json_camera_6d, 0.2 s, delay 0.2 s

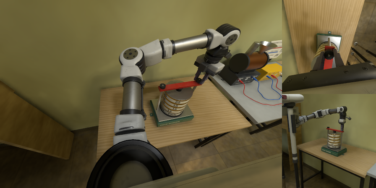R 317 -76 554, 0 64 77, 50 66 -55, 29. Base. Camera 675, 0 -64 -77
{"arm": {"position": [0.317, -0.076, 0.554], "rotation": [0.864, -0.386, 0.324, 0.504, 0.664, -0.553], "gripper": 0.029}, "base": [0.000, 0.000, 0.000]}

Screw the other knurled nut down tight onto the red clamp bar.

{"arm": {"position": [0.317, -0.077, 0.553], "rotation": [0.793, -0.472, 0.386, 0.609, 0.607, -0.510], "gripper": 0.041}, "base": [0.000, 0.000, 0.000]}
